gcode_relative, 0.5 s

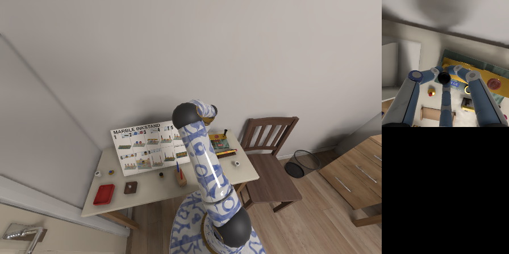R 595 -69 924, 23 13 -96, -30 -93 -20, 10, tips 0 -13 147, 12 6 147, -9 8 145. Base. Camera 21 132 1598, 69 -16 -70, -23 -97 0

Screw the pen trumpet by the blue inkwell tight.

G91 G1 X0.3 Y0.0 Z-0.2 A7.7 B14.2 C-60.8 S0.0
M100 (index) -0.5 1.1 -0.7
M100 (middle) -1.3 -0.8 0.4
